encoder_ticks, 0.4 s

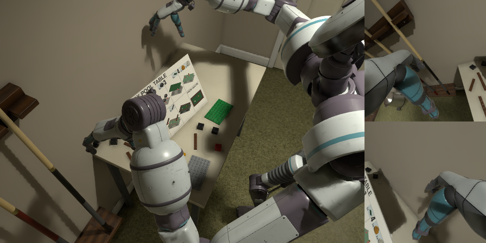R joints 15 73 20 111 69 -72 16, 605 -572 1106, 2 0 -100, 100 0 2, 119, tips 21 -13 152, 30 130 154, 6 130 155. L joints 70 28 -33 120 33 -112 44, 684 118 1149, 2 0 -100, -100 0 -2, 119, tips 21 14 152, 30 -130 154, 6 -130 154. Torso joints 507. Camera 435 538 1866, 5 -60 -80, -100 -9 0
2214,2883,2270,3311,2835,1225,2225,119,21,-13,152,30,130,154,6,130,155,2845,2366,1678,3413,2425,772,2552,119,21,14,152,30,-130,154,6,-130,154,507

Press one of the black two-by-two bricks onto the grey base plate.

2230,2876,2190,3286,2821,1231,2220,119,21,-13,152,30,130,154,6,130,155,2775,2351,1686,3385,2400,790,2527,119,21,14,152,30,-130,154,6,-130,154,530
